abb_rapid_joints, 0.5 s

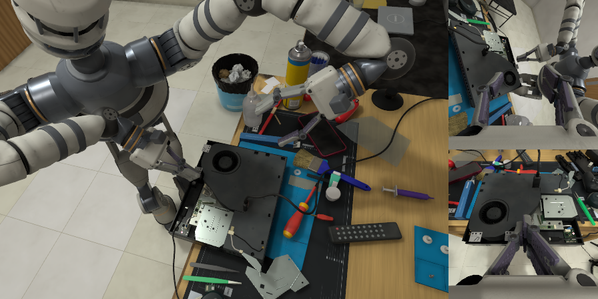R joints 140 10 74 138 45 64 103, 327 103 854, 53 54 -65, 71 -70 0, 0. L joints 164 23 -24 67 37 -115 100, 394 292 998, -25 -83 -50, -64 -25 73, 75. Torso joints 371. Camera 687 77 1440, -54 18 -82, 45 89 -10
T_ROB_R: MoveAbsJ [139.7,9.6,74.0,137.9,45.0,63.7,103.0], vmax, fine, tool0;
T_ROB_R: g_MoveTo 0.0;
T_ROB_L: MoveAbsJ [164.5,22.8,-23.6,67.1,37.4,-115.1,100.1], vmax, fine, tool0;
T_ROB_L: g_MoveTo 74.8;
Set_torso [370.8];

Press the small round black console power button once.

T_ROB_R: MoveAbsJ [136.6,8.4,71.3,137.7,40.4,64.9,104.5], vmax, fine, tool0;
